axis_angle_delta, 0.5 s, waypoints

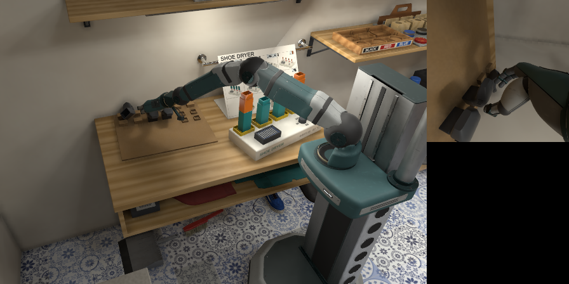R 531 -661 896, -9 -77 -63, 99 -12 0, 56, tips 15 11 125, 24 82 125, 7 83 125. Base. Camera 772 660 1751, -30 -73 -62, -93 37 1

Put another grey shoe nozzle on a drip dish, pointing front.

position: 0.1 0.0 -2.0; gripper: 5.7; thumb: 0.0 0.0 0.0; index: 0.0 0.0 0.0; middle: 0.0 0.0 0.0
base: 0.0 0.0 0.0
